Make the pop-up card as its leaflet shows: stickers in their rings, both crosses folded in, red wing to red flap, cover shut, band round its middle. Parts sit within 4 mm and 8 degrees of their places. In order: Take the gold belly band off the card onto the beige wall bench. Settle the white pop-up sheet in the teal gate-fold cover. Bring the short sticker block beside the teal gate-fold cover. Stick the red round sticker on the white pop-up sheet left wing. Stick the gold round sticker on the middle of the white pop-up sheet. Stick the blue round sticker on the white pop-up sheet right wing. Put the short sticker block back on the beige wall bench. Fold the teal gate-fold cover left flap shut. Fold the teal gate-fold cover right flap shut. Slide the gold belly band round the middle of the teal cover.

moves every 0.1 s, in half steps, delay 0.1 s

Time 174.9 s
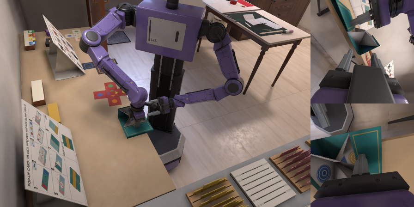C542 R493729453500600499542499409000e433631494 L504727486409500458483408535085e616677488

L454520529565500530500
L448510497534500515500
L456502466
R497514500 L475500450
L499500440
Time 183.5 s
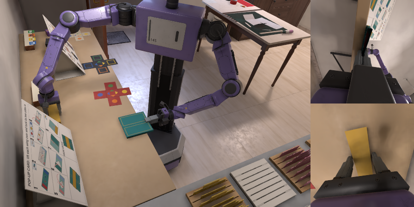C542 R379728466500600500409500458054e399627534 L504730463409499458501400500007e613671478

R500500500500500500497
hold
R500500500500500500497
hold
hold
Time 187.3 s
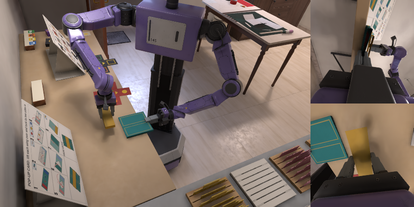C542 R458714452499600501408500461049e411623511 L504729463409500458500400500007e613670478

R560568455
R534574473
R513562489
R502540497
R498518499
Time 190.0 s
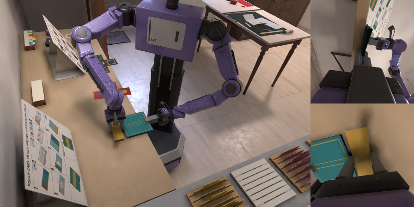C542 R466728445500600500407500462049e420632503 L504729463409500457500400500007e613670478

hold
hold
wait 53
L500498500502500501500
R499502502
hold
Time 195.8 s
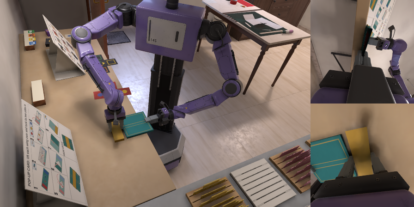C542 R466728445500600500407500462049e420632503 L504729463409500458500400500006e613670478

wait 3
L500498500
L499498502
hold
L499498502
hold
hold
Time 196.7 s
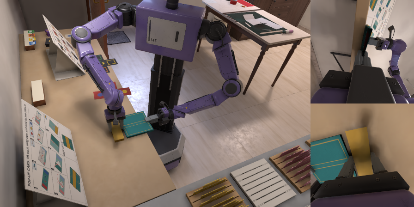C542 R466728446500600500407500462049e420632503 L504729463409500458501400500006e613670478

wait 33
R502502501
R505502506 L500502500
R510502507
R510502507
R511502505
R509500504
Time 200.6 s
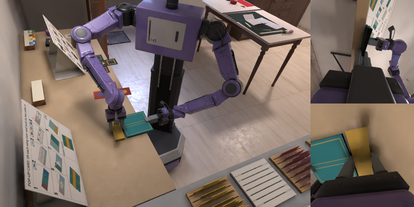C542 R467728446500600500407500462050e420632503 L504729464409500458501400500006e613670478

R509500504
R508500503
R506500502
R506500502
R506500502500498500500
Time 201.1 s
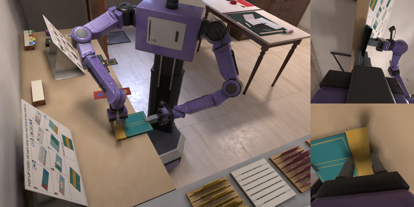C542 R469728447500600500407500462049e421632502 L504729463409500458501400499006e613670478

R508500503
R508500503
R509500504500498500500
R511500505
R513500507500496500500
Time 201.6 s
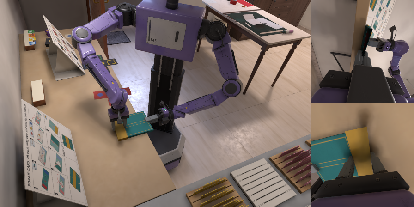C542 R471728448500600500408500461049e421632502 L504729463409500458501400500006e613670478

R509500504
R506500502
hold
hold
hold
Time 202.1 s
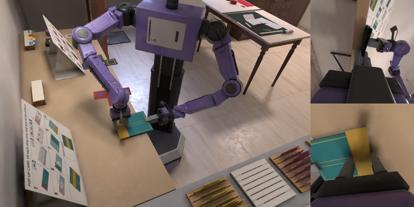C542 R472728449500600500409500460049e421632502 L504729463409500458501400500006e613670478

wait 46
R513500507500498500500
R526500512
R537500517500496500500
R540500519
R542500521
R546500521
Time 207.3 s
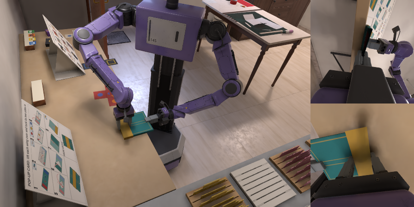C542 R478728451499600500409499458049e424632500 L504729463409500458501400500006e613670478

R548500522
R548500522
R548500522
R545500520
R531500515
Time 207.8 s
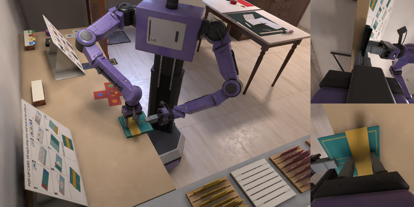C542 R488728456499600500409499458050e428633497 L504729463409500457501400500006e613670478

hold
hold
hold
hold
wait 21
L500500500500500500510
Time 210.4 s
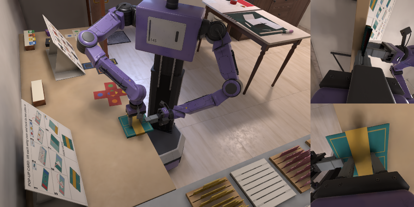C542 R491728457499600500409499458049e428633497 L504729463409500458501400500006e613670478

hold
hold
hold
L500498500500500500518
L500496500
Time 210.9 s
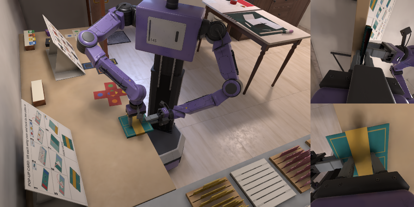C542 R491728457499600500409499458049e428633497 L504729463409500458501400499034e613670478

L504494501
L522496511
L540498519
R502500501 L557500527
R498500499 L562500527
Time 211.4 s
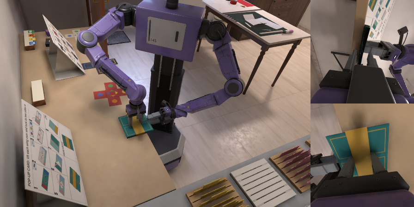C542 R491728457499600500409499458049e428633497 L510728466409500457500400499034e617668479

R486500492 L563500529
R471500486 L560498529e542486518
R461500482 L557500527e540486519
R457500481 L550500524
R457500481 L534500515
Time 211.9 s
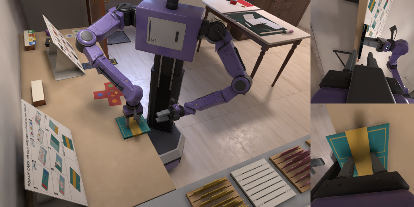C542 R486728455500600500409500458050e426633498 L523728472410500457500400499034e626665482

R458500482
R472500487
hold
hold
hold
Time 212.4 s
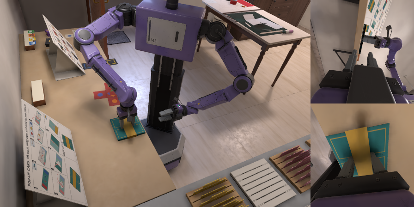C542 R480728452500600500409500458049e424632500 L525728473409500458501400499034e627664483

R500500500500500500507
hold
hold
R500494500
R500484500500500500514
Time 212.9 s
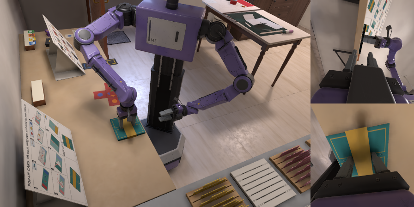C542 R480727452500600500409500458069e424632500 L525728473409500458501400499034e627664483

R500466500
R500446500
R500420500
R502396501
R502390501
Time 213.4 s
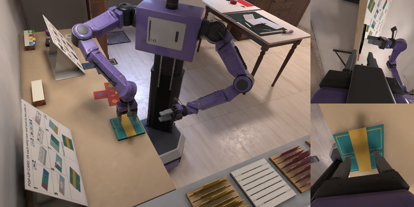C542 R480715452500600500409500458071e421625501 L525728473409500458501400499034e627664483

R502398501
R502426501
R500460500
hold
hold
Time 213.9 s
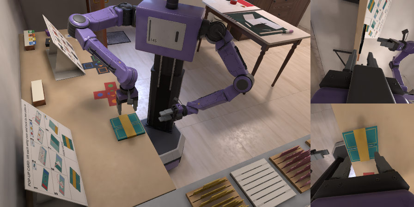C542 R481701452500600500409500458071e419617502 L525728473409500458501400499034e627664483

hold
hold
hold
hold
hold
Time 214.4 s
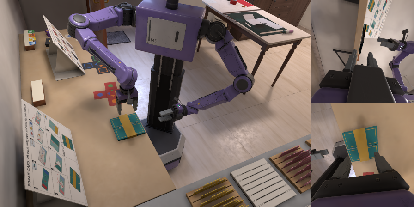C542 R480701452500600500409500458071e419617502 L525728473409500458501400499034e627664483

hold
hold
hold
hold
hold
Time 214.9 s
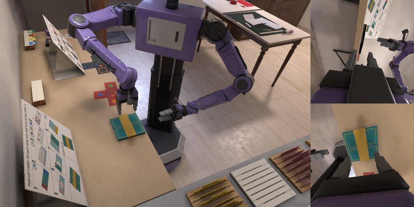C542 R480701452500600500409500458071e419617502 L525728473409500458501400499034e627664483

done
